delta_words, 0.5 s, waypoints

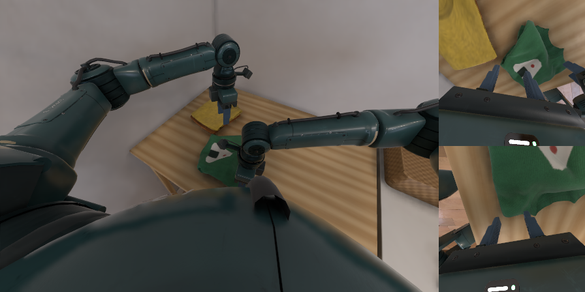R 81 457 210, 0 100 0, 33 0 94, 50. L 14 356 411, 0 100 -1, 30 -1 -95, 51. Base. Head 14 53. Camera 1274, 0 79 61, 100 0 0

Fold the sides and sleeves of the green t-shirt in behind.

R left 8 down 37 tipaway 0 L right 0 B500500500
